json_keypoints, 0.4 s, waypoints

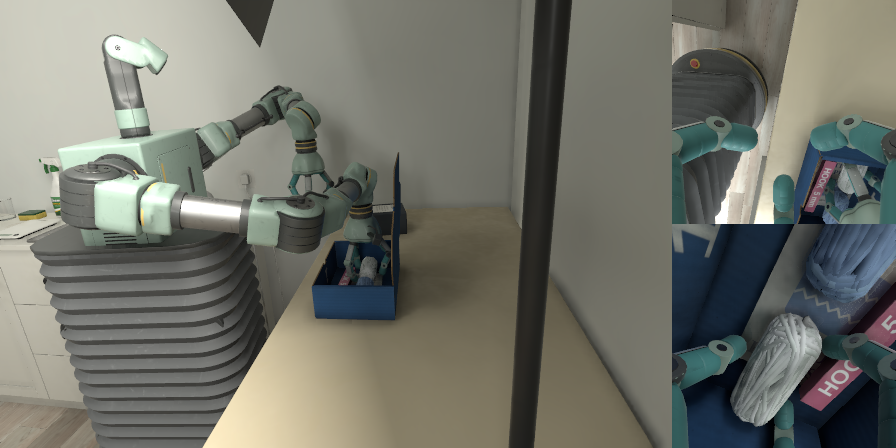R 506 88 806, 0 0 -100, -100 9 0, 70, tips 0 -43 146, 37 21 145, -38 22 146. L 361 244 949, 0 0 -100, 82 57 0, 46, tips 0 31 132, 27 -16 132, -27 -16 132. Base. Camera 550 -901 1273, -10 94 -32, 99 8 -9
{"right": {"points": [505.9, 87.8, 926.0, 551.2, 83.8, 806.1, 461.2, 92.0, 805.9], "thumb": [0.0, -43.1, 145.7], "index": [37.4, 21.4, 145.3], "middle": [-37.5, 21.7, 145.8]}, "left": {"points": [361.4, 243.8, 1069.0, 388.4, 262.3, 949.0, 334.0, 224.9, 949.1], "thumb": [0.0, 31.3, 132.3], "index": [26.7, -15.6, 132.2], "middle": [-26.6, -15.6, 132.2]}, "base": [0.0, 0.0, 0.000]}

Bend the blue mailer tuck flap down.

{"right": {"points": [505.8, 88.0, 991.4, 551.1, 84.0, 871.5, 461.2, 92.2, 871.3], "thumb": [0.0, -43.2, 145.7], "index": [37.4, 21.0, 144.7], "middle": [-37.6, 22.2, 145.5]}, "left": {"points": [361.4, 243.8, 1069.0, 388.4, 262.4, 949.0, 333.8, 224.9, 949.1], "thumb": [0.0, 31.4, 132.1], "index": [26.4, -16.2, 132.1], "middle": [-26.4, -16.3, 132.2]}, "base": [0.0, 0.0, 0.001]}
